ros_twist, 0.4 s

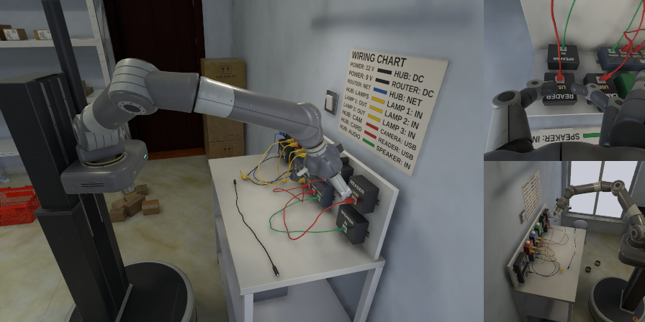R 824 -183 227, 50 18 -85, -22 97 7, 22, tips 0 -24 158, 30 125 157, 0 21 160, -30 125 157. Camera 507 -860 671, 4 89 -45, 100 -4 -1

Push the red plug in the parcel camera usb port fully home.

twist: {linear: {x: -0.092, y: 0.105, z: 0.010}, angular: {x: 0.00, y: 0.00, z: 0.00}}
gripper: {position: 0.022}
thumb: {thumb_x: 0.000, thumb_y: 0.000, thumb_z: 0.000}
index: {index_x: 0.000, index_y: 0.000, index_z: 0.000}
middle: {middle_x: 0.000, middle_y: 0.000, middle_z: 0.000}
ring: {ring_x: 0.000, ring_y: 0.000, ring_z: 0.000}
